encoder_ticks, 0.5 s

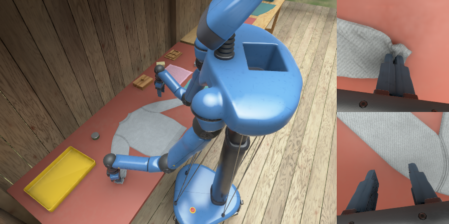R joints 43 12 98 0 -110 -28, 386 -504 913, 0 0 -100, 27 96 0, 49. L joints -2 21 68 0 -89 16, 560 199 818, 0 0 -100, -24 97 0, 4. Torso joints 748. Base. Camera 147 762 2055, 10 -68 -73, -99 -11 -3
2541,2180,3164,2048,801,1735,49,2026,2283,2823,2050,1040,2231,4,748,0,0,2048

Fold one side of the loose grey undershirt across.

2540,2180,3164,2048,801,1735,49,1979,2202,3029,2067,961,2162,0,748,0,0,2048
